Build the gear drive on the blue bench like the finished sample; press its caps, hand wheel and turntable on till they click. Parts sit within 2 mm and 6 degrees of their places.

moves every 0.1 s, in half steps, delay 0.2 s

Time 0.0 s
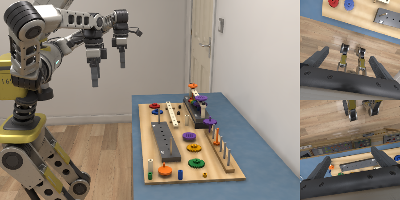C519 R451576537500600500490500600110e417514474 L470578616500600500510500401110e437539678

hold
B500500503
B502500513
B504500525
B505500538
L500500503 B506500549
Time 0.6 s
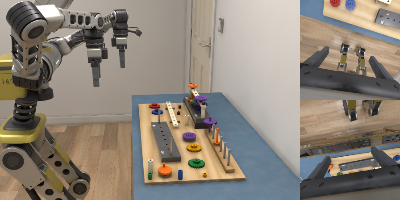C519 R453576539500600500488500599110e419514475 L469577618500600500512500401110e436539679

R500500503 B508501559
B509501567
B509501573
B510500576
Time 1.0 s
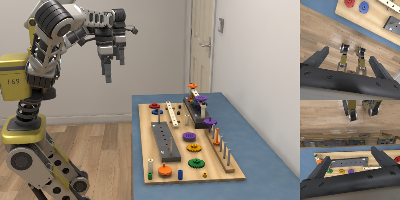C519 R462576555500600500470500595110e441514486 L464578635500600500530500405110e419539689

L497500500 B510500577
B510501577
B510501574
B509501569
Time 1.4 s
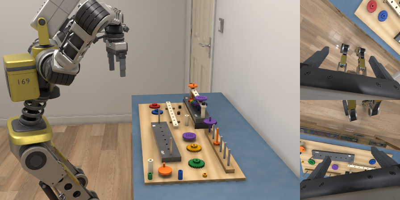C519 R469576576500600500449500586110e464514504 L452578654500600500551500414110e397539697

L501500498 B508500561
B507500552
B505500542
B504501530
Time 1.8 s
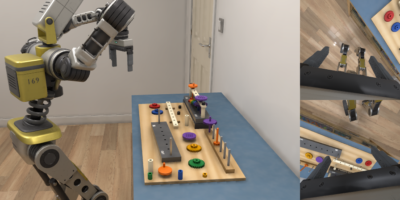C519 R471576594500600500434500575110e480514522 L440578668500600500566500425110e378539700

R500500497 L501500498 B502500517
hold
hold
hold
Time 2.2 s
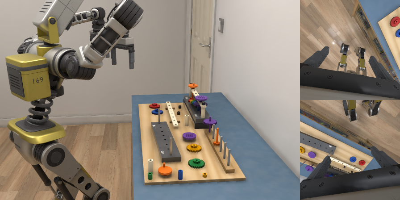C519 R471576600500600500430500571110e484514529 L436578672500600500570500429110e371539700

hold
hold
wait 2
R506498499501504498500
R514494498502512497500
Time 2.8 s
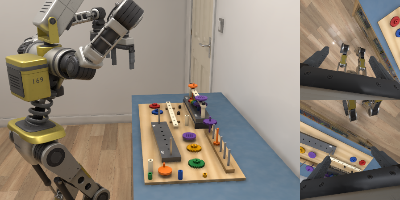C519 R471576599500600500430500571110e484514528 L436578671500600500570500429110e372539699

R525490497505522496500
R539484495506532495500
R550480491508542493500
R559476485511550493500e485506463
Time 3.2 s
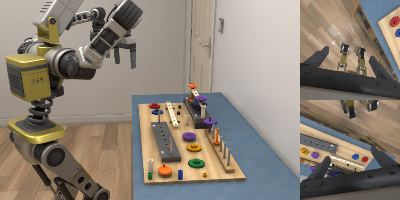C519 R476574598503600503441499581110e483515525 L436578671500600500570500429110e372539699

R570472478515558491500e481510455
R578470472516568492500e481514453
R585470462519576495500e482522451
R590470453521582496500
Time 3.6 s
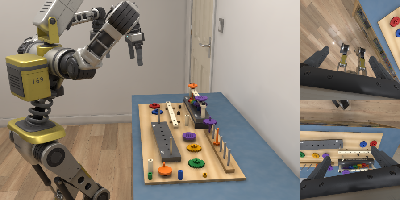C519 R491568594511599510480492598110e480517516 L436578671500600500570500429110e372539700

R591472441524586498500
R591478431524590501500
R590486423526594505500
R588494419527596508500
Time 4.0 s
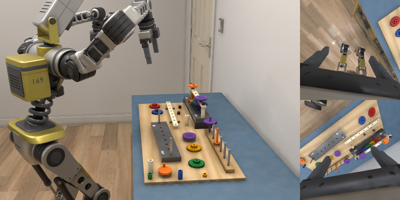C519 R510562582520596517541475588110e477525505 L436578671500600500570500429110e372539699

R583506415527598511500
R578518416527598514500e494552465
R572528420526596515500e502558471
R566538425524592518500e509560479
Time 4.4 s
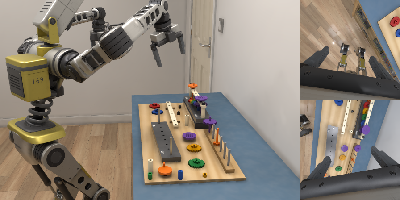C519 R528563564526594521589468532110e476536496 L436578671500600500570500429110e372539699

R560548433522590520500e513558487
R554554440520586520500e515556494
R548556451515582519500e520554500
R542556462512578520500e524544508
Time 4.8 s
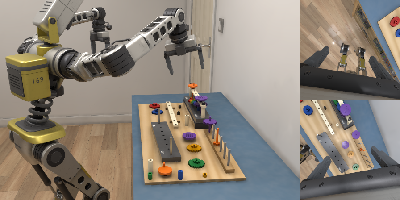C519 R541572550526595520592482465110e478549493 L436578671500600500570500429110e372539700

R538552471508572519500e526540512
R533550477505568516500e526538515
R531542486505562514500e525530517
R527538488501556511500e523524516
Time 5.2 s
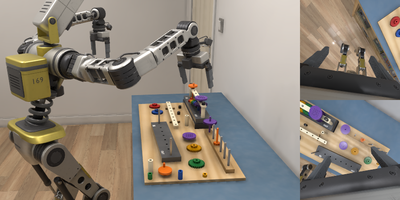C519 R549584543522597514562498422110e483558495 L436578671500600500570500429110e372539700

R525532491500550510500e522518517
R521526496498544506500e519512517
R517520498496538505500
R514514498498532503500
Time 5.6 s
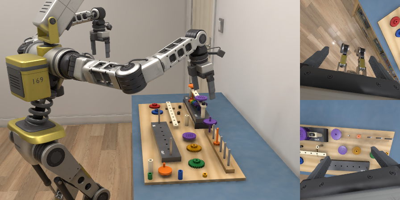C519 R554590541518598508532502405110e487561498 L436578671500600500570500429110e372539699

R512510497499526502500
R508508499499520502500
R506504499497512500500
R503502500
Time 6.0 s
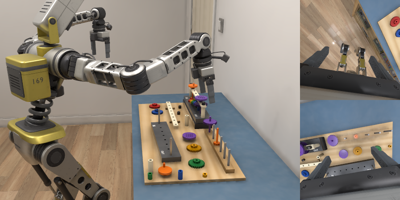C519 R557593540518598503510501400110e490563501 L436578671500600500570500429110e372539699

R501500498500502500500
R500500500
hold
hold
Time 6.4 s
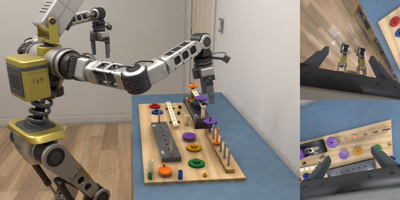C519 R557594540517598501505500400110e491563502 L436578671500600500570500429110e372539699

R508514496500498500460
R516532489500496500460
R527554481500496500460
R534570476500494500460
R534578476500494500466
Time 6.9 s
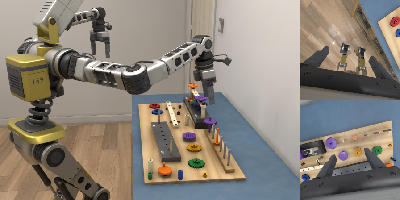C519 R559598539517599501507500400056e491564502 L436578671500600500570500429110e372539699

R529574479500494500500
R520554488
R511536493
R504518498
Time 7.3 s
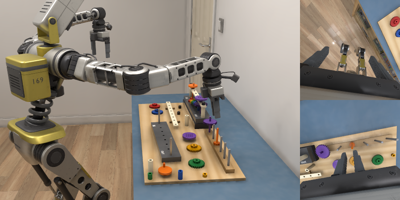C519 R566614534517599502511500401018e492565503 L436578671500600500570500429110e372539699

hold
hold
hold
hold
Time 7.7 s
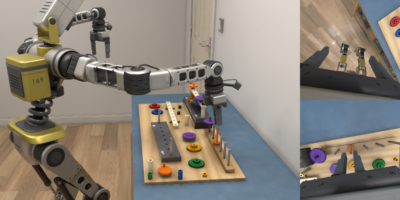C519 R567617534517599502511500401018e492565503 L436578671500600500570500429110e372539699

hold
R498514499
R500532497
R500544497
R500546500
R499536502
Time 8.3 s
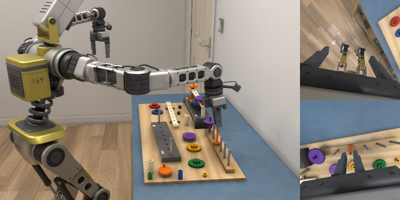C519 R567622533517599502511500401018e492566503 L436578671500600500570500429110e372539699

R500522500
R500510500
hold
hold
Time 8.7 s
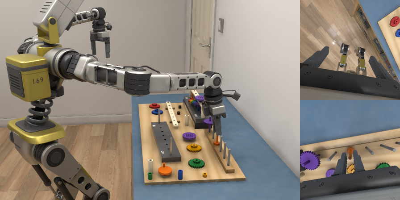C519 R567628533517599502511500401018e492566503 L436578671500600500570500429110e372539699

R500500500500500500482
hold
hold
hold
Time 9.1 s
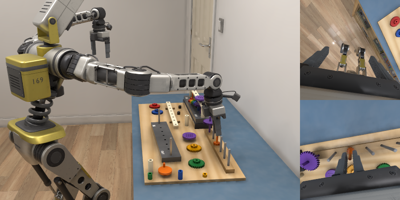C519 R567628533517599502511500401007e492566503 L436578671500600500570500429110e372539699

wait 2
R500484500
R499464502
R492440504
R483426512
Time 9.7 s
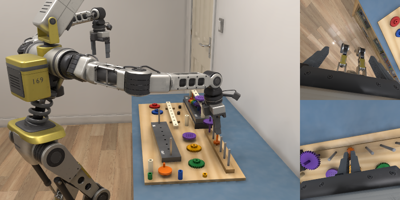C519 R567625534517599502511500401006e492566503 L436578671500600500570500429110e372539699

R460428529
R439442546
R422466556
R414488562
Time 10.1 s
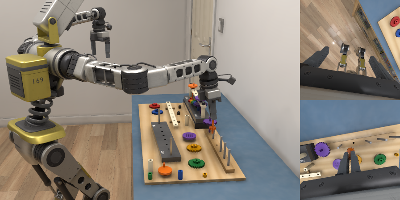C519 R561612538517598502511500401006e490564501 L436578671500600500570500429110e372539699

R411504565
R413510567
R411512565
R411512565
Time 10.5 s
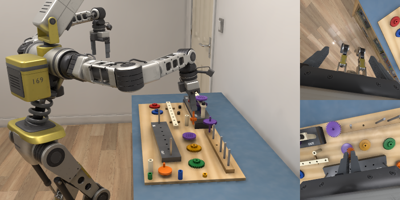C519 R543609551518598502511500401006e485560497 L436578671500600500570500429110e372539699

R413514564
R415520564
R426528556
R440532545
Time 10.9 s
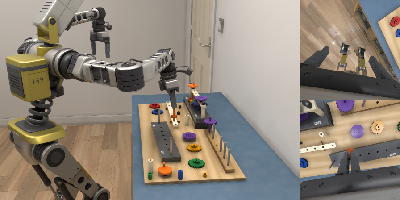C519 R522613567517598502511500401006e487561498 L436578671500600500570500429110e372539699

R461532528
R482528514
R495518504
hold
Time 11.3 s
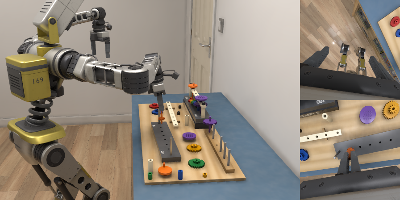C519 R513619573517599502511500401006e490564501 L436578671500600500570500429110e372539699

R500500500
hold
hold
R500504500
R498508499
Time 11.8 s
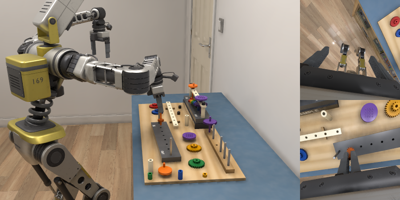C519 R513620573517599502511500401006e490564501 L436578671500600500570500429110e372539699

R500512497
R500512497
R500512500
R500510500
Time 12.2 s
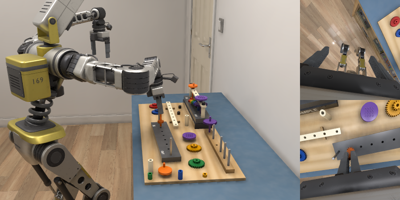C519 R513622573517599502511500401006e490564501 L436578671500600500570500429110e372539699

R500510500
R500510500
R500512500
R500512500
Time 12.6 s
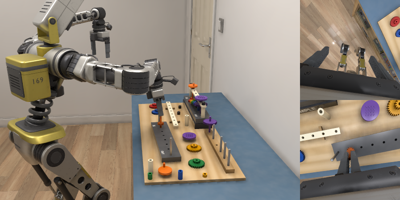C519 R513624573517599502511500401006e490564501 L436578671500600500570500429110e372539699

R500512500
R500510500
R500506500
hold
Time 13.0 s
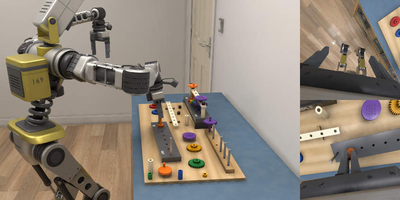C519 R513627573517599502511500401006e490565502 L436578671500600500570500429110e372539699

hold
R500500500500500500512
hold
hold
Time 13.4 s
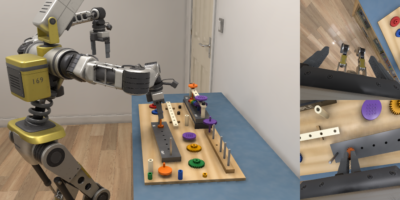C519 R513627573517599502511500401019e490565502 L436578671500600500570500429110e372539699

hold
R500498500
R500484500
R500466500
R503440500
R508422496
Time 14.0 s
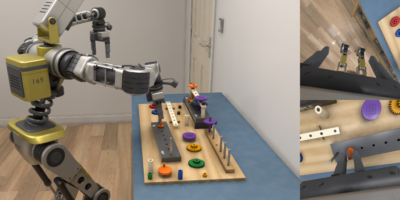C519 R513625573517599502511500401018e490564501 L436578671500600500570500429110e372539699

R527414488
R547420478
R570444465
R586472458
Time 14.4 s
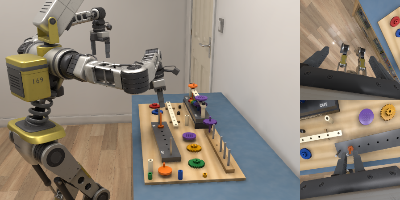C519 R517608571517599502511500401018e490563501 L436578671500600500570500429110e372539699

R595498455
R597514456
R597520453
R597522453
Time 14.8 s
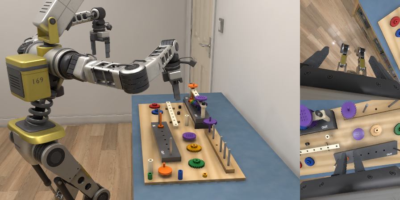C519 R532603564516599502511500401018e489563500 L436578671500600500570500429110e372539699

R595528455
R590536459
R577544463
R559548473e514508518 Le500500500
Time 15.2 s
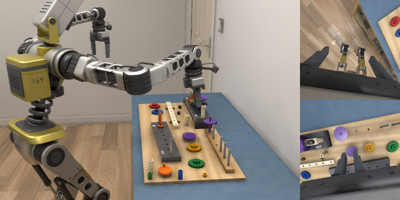C519 R555609553516599502511500401018e493566505 L436578671500600500570500429110e372539699

R535544484e509502512
R518532493
R504520498
hold
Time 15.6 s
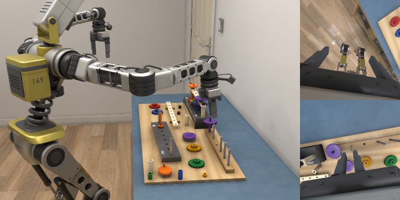C519 R565617548516599502511500401018e496568508 L436578671500600500570500429110e372539699

R500500500
hold
R500502500
R498516499
R500532497
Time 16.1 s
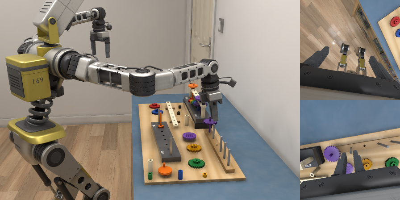C519 R566619547517599502511500401018e496568508 L436578671500600500570500429110e372539699

R500542497
R500546500
R500536500
R500524500
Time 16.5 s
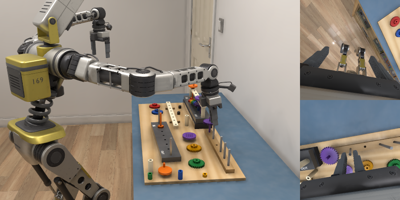C519 R566626547517599502511500401018e495569508 L436578671500600500570500429110e372539699

hold
hold
hold
R500500500500498500482
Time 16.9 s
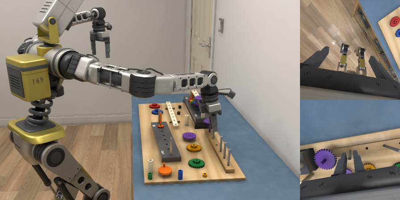C519 R566630547517599502511500401018e496570508 L436578671500600500570500429110e372539699

hold
hold
hold
hold
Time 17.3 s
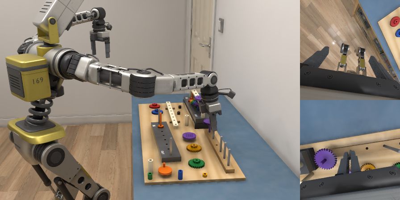C519 R566630547517599502512500401006e496570508 L436578671500600500570500429110e372539699

hold
R500484500
R499466502
R493440502
R481426505
R453428514
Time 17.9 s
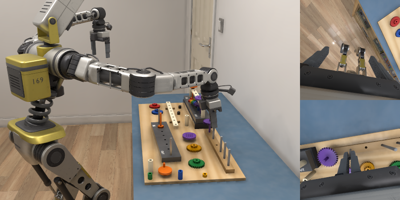C519 R565623547517599502512500401006e495568507 L436578671500600500570500429110e372539699

R426444524
R408468527
R401490530
R397506532
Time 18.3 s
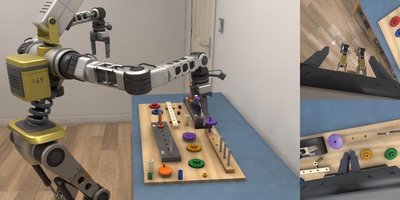C519 R552611552518598502512500401006e490564501 L436578671500600500570500429110e372539699

R396512533
R396518533
R398524530
R411530527
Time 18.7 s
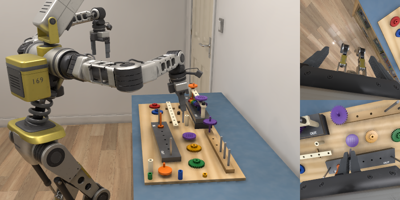C519 R533612558518598502512500401006e485560496 L436578671500600500570500429110e372539699

R430536522
R456536514
R477528507
R490516503
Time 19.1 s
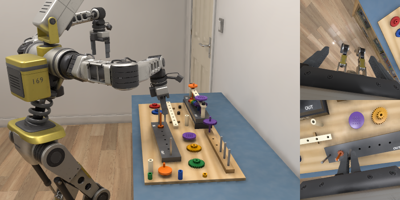C519 R515620563517599502512500401006e482558494 L436578671500600500570500429110e372539699

hold
hold
hold
R503502500
R503506500
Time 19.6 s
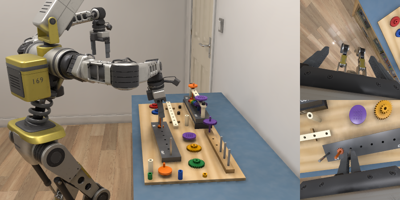C519 R514622563517599502512500401006e482558494 L436578671500600500570500429110e372539699

R502510501
R500512500
R500512500
R500512500
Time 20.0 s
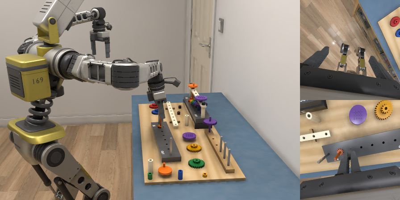C519 R514624563517599502512500401006e483558495 L436578671500600500570500429110e372539699

R500512500
R500512500
R500514500
R500512500
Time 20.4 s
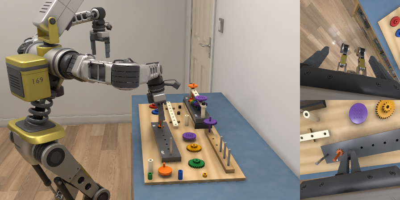C519 R514626563517599502512500401006e483558495 L436578671500600500570500429110e372539699

R500510500
R501512498
R501510498
hold
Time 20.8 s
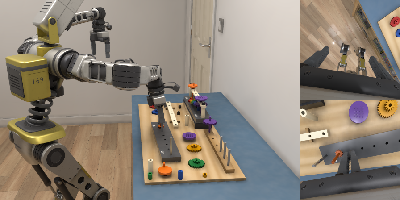C519 R514629563517599502512500401006e483559495 L436578671500600500570500429110e372539699

hold
hold
R502500501498502499512
hold
R500500500500500500500
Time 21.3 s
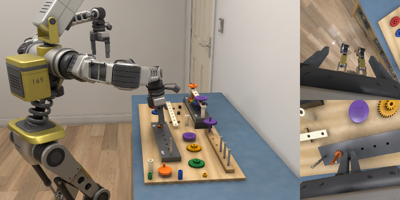C519 R514629563517599502512500401008e483559495 L436578671500600500570500429110e372539699

hold
R500492500
R500476500
R501454498
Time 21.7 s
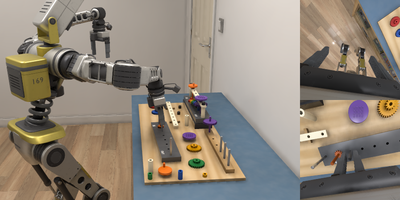C519 R514629563517599502512500401018e483559495 L436578671500600500570500429110e372539699

R502432497
R513418490e489498491
R530414478e489502491
R549428462
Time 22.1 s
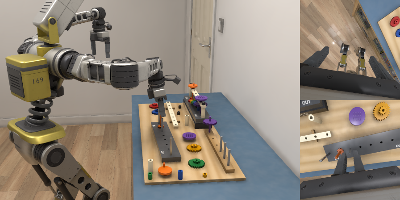C519 R515615562517599502512500401018e481558494 L436578671500600500570500429110e372539699

R566452447500500500500
R576478438
R581498434
R581510434
